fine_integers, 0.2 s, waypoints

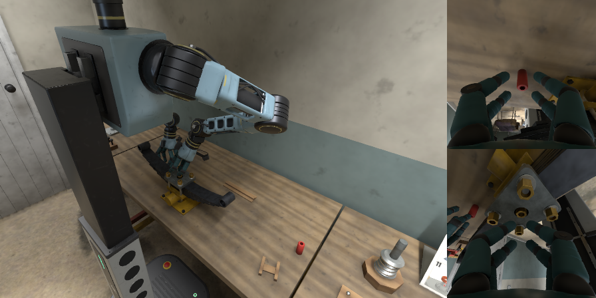R 201 17 169, -37 37 -85, -70 -72 0, 15, tips 18 -16 131, 19 15 131, -19 15 131, -19 -16 131. L 284 209 69, -29 -5 -96, 17 -99 0, 36, tips 19 26 131, 19 -26 131, -19 -26 131, -19 25 131. Base. Camera -245 -627 740, 64 56 -52, 66 -75 2
20130,1701,16878,-26306,10701,7400,1503,1848,-1582,13113,1857,1541,13119,-1857,1503,13112,-1857,-1568,13090,28429,20920,6903,30710,2656,-4648,3609,1860,2616,13137,1857,-2613,13075,-1857,-2555,13090,-1857,2541,13063,0,0,0

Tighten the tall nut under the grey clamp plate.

19922,1489,16538,-27601,8267,7781,1500,1858,-1561,13154,1857,1515,13135,-1857,1526,13168,-1857,-1531,13163,28411,20916,6909,30704,2656,-4649,3613,1864,2610,13140,1857,-2627,13057,-1857,-2573,13131,-1857,2504,13035,9,9,1
